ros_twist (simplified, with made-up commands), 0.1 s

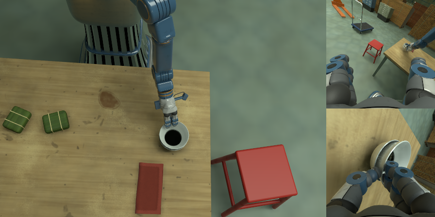R 315 -636 82, 22 -62 -75, 24 -71 66, 0, tips 0 -10 115, 15 11 120, -15 11 120. L 376 60 322, 49 -81 -33, -71 -59 39, 115, tips 0 72 116, 15 -71 117, -15 -71 117. Camera 230 -1072 1325, 4 37 -93, 100 4 6

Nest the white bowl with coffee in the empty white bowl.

right_twist: {linear: {x: 0.004, y: -0.003, z: -0.001}, angular: {x: 0.00, y: 0.00, z: 0.00}}
right_gripper: {position: 0.000}
right_thumb: {thumb_x: 0.000, thumb_y: -0.100, thumb_z: 0.080}
right_index: {index_x: -0.010, index_y: 0.104, index_z: 0.079}
right_middle: {middle_x: 0.010, middle_y: 0.120, middle_z: 0.090}
left_twist: {linear: {x: 0.000, y: 0.000, z: 0.000}, angular: {x: 0.00, y: 0.00, z: 0.00}}
left_gripper: {position: 0.115}
left_thumb: {thumb_x: 0.000, thumb_y: 0.000, thumb_z: 0.000}
left_index: {index_x: 0.000, index_y: 0.000, index_z: 0.000}
left_middle: {middle_x: 0.000, middle_y: 0.000, middle_z: 0.000}
